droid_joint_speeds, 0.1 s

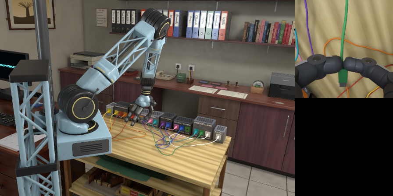R joints -15 47 38 110 -41 41 -119, 499 425 928, -5 -1 -100, -96 -28 5, 0, tips 0 -14 158, 30 106 171, 0 9 160, -30 113 166. Torso joints 585. Base. Camera -5 -985 1565, 33 89 -31, 94 -34 4

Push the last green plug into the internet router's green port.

[0.18, 0.03, -0.10, -0.18, 0.18, 0.01, 0.19, 1.00, 0.000, 0.000, 0.000, 0.000, 0.000, 0.000, 0.000, 0.000, 0.000, 0.000, -0.009, 0.004, 0.000, 0.000, 0.000, 0.00]
